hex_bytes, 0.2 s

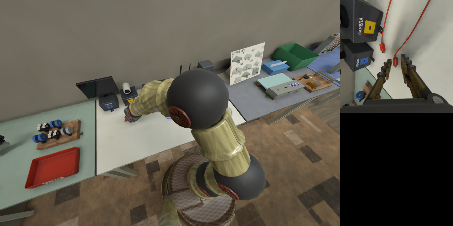R -286 698 416, -43 84 33, 67 54 -51, 30. Base. Camera 746, 0 84 54, 100 0 0

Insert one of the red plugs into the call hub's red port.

7DF7F586780D7F4809D96800800800
